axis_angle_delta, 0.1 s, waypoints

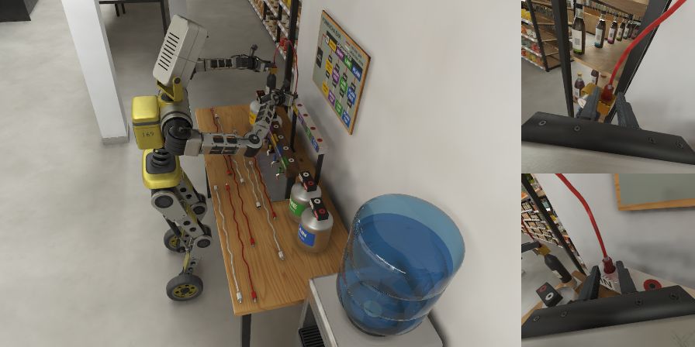R 631 175 342, 73 62 -30, 65 -76 0, 29. L 606 530 338, 87 39 -28, 41 -91 0, 29. Base. Camera 65 -1419 1321, 19 72 -67, 97 -22 4

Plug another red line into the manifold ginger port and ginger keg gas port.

right position: -4.7 -2.6 -0.5; rotation: -0.83 0.39 0.40 6.7
left position: -4.0 -1.4 0.6; rotation: 0.40 0.65 -0.65 9.3
base: 0.0 0.0 0.0
